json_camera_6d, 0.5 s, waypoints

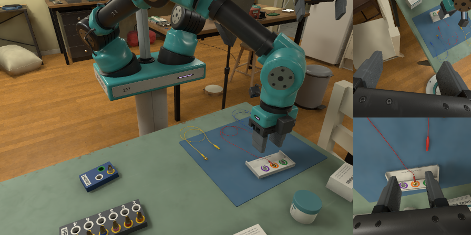R 228 62 618, 2 84 54, 92 -23 32, 44. L 410 -297 700, -3 99 -13, -99 -1 15, 94. Camera 1251, -2 -84 -55
{"right": {"position": [0.228, 0.062, 0.618], "rotation": [-0.388, -0.489, 0.781, 0.921, -0.226, 0.316], "gripper": 0.044}, "left": {"position": [0.410, -0.297, 0.700], "rotation": [-0.147, -0.135, -0.980, -0.989, -0.012, 0.150], "gripper": 0.094}}

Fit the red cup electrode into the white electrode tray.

{"right": {"position": [0.222, 0.030, 0.614], "rotation": [-0.363, -0.208, 0.908, 0.921, -0.225, 0.317], "gripper": 0.060}, "left": {"position": [0.410, -0.297, 0.700], "rotation": [-0.147, -0.135, -0.980, -0.989, -0.012, 0.150], "gripper": 0.094}}
